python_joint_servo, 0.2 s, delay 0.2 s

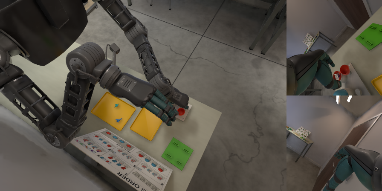R joints 48 13 -26 121 3 -98 30, 587 -119 521, 50 1 -87, 87 0 50, 96, tips 15 -12 123, 21 106 124, 4 106 125, -13 107 122. L joints 31 11 -45 85 -8 -85 42, 586 107 114, -3 28 -96, -100 -9 1, 33, tips 15 -13 125, 15 -80 125, 6 -43 74, -10 -40 66. Torso joints 468. Base. Camera 691 -287 995, -29 35 -89, 84 53 -7
right.servo_j([0.839, 0.228, -0.462, 2.105, 0.054, -1.707, 0.518])
right.gripper.move(0.096)
right.move_thumb(0.015, -0.012, 0.123)
right.move_index(0.021, 0.106, 0.124)
right.move_middle(0.004, 0.106, 0.125)
right.move_ring(-0.013, 0.107, 0.122)
left.servo_j([0.533, 0.189, -0.790, 1.482, -0.139, -1.478, 0.728])
left.gripper.move(0.033)
left.move_thumb(0.015, -0.013, 0.125)
left.move_index(0.015, -0.080, 0.125)
left.move_middle(0.006, -0.043, 0.074)
left.move_ring(-0.010, -0.040, 0.066)
torso.move(0.468)
base.move(0.000, 0.000, 0.000)

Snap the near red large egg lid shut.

left.servo_j([0.695, -0.020, -0.949, 1.061, -0.328, -1.563, 0.722])
left.gripper.move(0.034)
